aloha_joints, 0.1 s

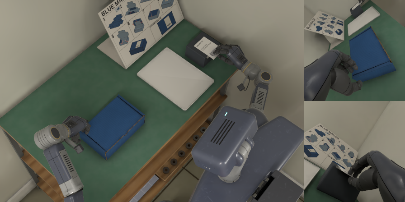R joints 83 29 -18 66 105 -66 -90, 445 -599 78, 87 -1 -50, 50 -1 87, 3, tips 15 38 125, 24 55 126, 7 55 126, -10 40 66, -22 39 59. L joints 26 67 -46 64 82 -91 -53, 576 110 130, 1 -9 -100, -18 98 -9, 29, tips 15 -25 124, 21 -69 126, 4 -70 125, -12 -70 122, -27 -72 109. Torso joints 499. Base. Camera -93 506 1604, 33 -40 -85, -75 -66 2
[0.456, 1.176, -0.795, 1.120, 1.437, -1.584, -0.921, 0.31, 0.015, -0.025, 0.124, 0.021, -0.069, 0.126, 0.004, -0.070, 0.125, -0.012, -0.070, 0.122, -0.027, -0.072, 0.109, 1.456, 0.501, -0.314, 1.147, 1.836, -1.156, -1.563, 0.03, 0.015, 0.038, 0.125, 0.024, 0.055, 0.126, 0.007, 0.055, 0.126, -0.010, 0.040, 0.066, -0.022, 0.039, 0.059, 0.499, 0.000, 0.000, 0.000]

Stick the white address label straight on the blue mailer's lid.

[0.456, 1.177, -0.795, 1.119, 1.436, -1.584, -0.921, 0.31, 0.015, -0.025, 0.124, 0.021, -0.069, 0.126, 0.004, -0.069, 0.126, -0.012, -0.070, 0.122, -0.027, -0.072, 0.109, 1.455, 0.501, -0.314, 1.145, 1.836, -1.156, -1.564, 0.00, 0.016, 0.048, 0.121, 0.023, 0.047, 0.123, 0.006, 0.048, 0.123, -0.010, 0.040, 0.063, -0.022, 0.039, 0.056, 0.499, 0.000, 0.000, 0.000]
